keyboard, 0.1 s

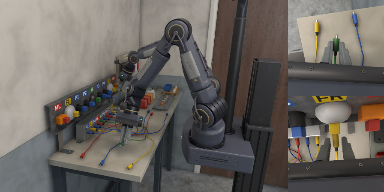R -145 397 1515, -39 91 10, 26 0 96, 24. L -70 484 961, -19 91 -36, -88 0 48, 12. Base. Camera 571, 1 28 96, 100 -3 0

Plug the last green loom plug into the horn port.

R> d6 r6 s2 L> a5 r14 w5 e4 x12
